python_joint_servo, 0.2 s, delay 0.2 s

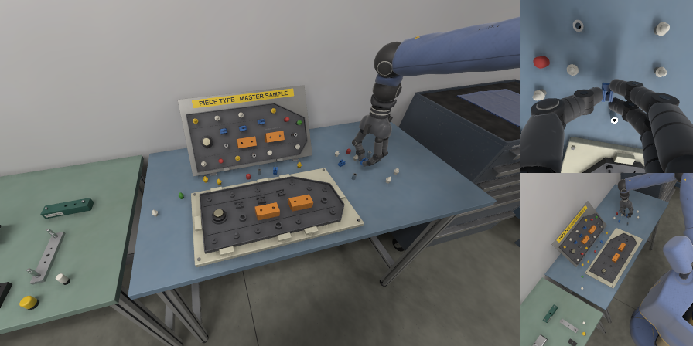R joints 117 44 -132 92 -71 20 -75, 798 -431 42, -8 -3 -100, -87 -48 9, 7, tips 0 -16 175, 15 14 177, -15 14 178. Torso joints 640. Head -2 43. Camera 139 -9 595, 73 -2 -68, -3 -100 0
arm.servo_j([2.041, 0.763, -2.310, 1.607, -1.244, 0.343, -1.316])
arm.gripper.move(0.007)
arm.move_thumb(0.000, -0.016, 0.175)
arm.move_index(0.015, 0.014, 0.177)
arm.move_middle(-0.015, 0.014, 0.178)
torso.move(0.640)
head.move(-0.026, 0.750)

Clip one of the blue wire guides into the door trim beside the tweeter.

arm.servo_j([2.052, 0.763, -2.305, 1.612, -1.258, 0.351, -1.310])
arm.gripper.move(0.000)
arm.move_thumb(0.000, 0.001, 0.168)
arm.move_index(0.015, 0.001, 0.172)
arm.move_middle(-0.015, 0.000, 0.172)
